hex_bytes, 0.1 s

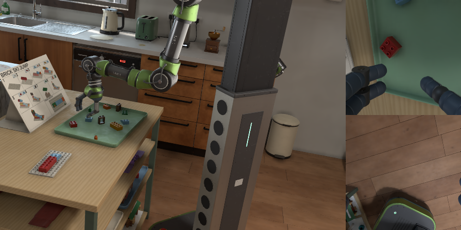R 609 716 2171, 3 100 7, 92 0 -39, 126, tips 0 -75 146, 12 74 147, -12 74 147. L -340 708 1664, -39 91 11, 83 40 -38, 40, tips 0 29 145, 12 -28 146, -12 -28 146. Base. Camera 814, 4 38 93, 99 -12 0

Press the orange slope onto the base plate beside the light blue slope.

80080080080080080000080080080080080080080080080087D7B080781E8179EEAF6800800800800800800800800800800800800
